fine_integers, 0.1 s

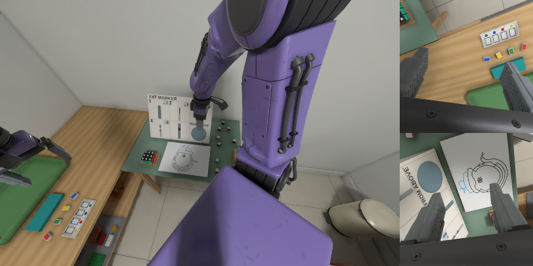R 358 -382 1071, 0 1 -100, -44 90 1, 59. L 551 111 1153, 0 0 -100, 0 100 0, 94. Base. Head -50 52. Camera 98 -58 1531, 39 -47 -79, -77 -64 0
35811,-38248,107093,-7160,30547,150,5900,55107,11115,115254,0,31411,-5,9400,0,0,0,-8758,9130

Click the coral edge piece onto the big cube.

32816,-44648,104118,-12113,28960,4,4900,55090,11154,115256,-3,31413,6,9400,-1,0,6,-8740,9139
